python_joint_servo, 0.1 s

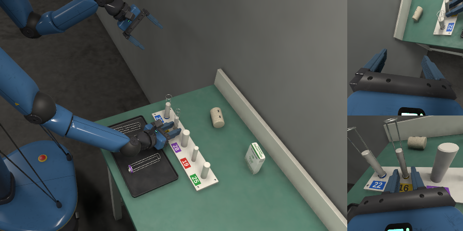R joints 18 19 46 91 -41 72, 676 -253 880, 86 41 -31, 43 -90 0, 32. L joints -20 18 108 0 -77 116, 638 15 1125, 71 -25 -66, -71 -21 -68, 94. Torso joints 785. Camera 367 -1010 1924, 24 60 -76, 96 -28 8
right.servo_j([0.310, 0.332, 0.799, 1.589, -0.713, 1.259])
right.gripper.move(0.032)
left.servo_j([-0.346, 0.313, 1.887, -0.002, -1.349, 2.027])
left.gripper.move(0.094)
torso.move(0.785)

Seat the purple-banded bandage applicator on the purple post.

right.servo_j([0.332, 0.264, 0.962, 1.435, -0.734, 1.436])
left.servo_j([-0.347, 0.311, 1.890, -0.003, -1.350, 2.027])
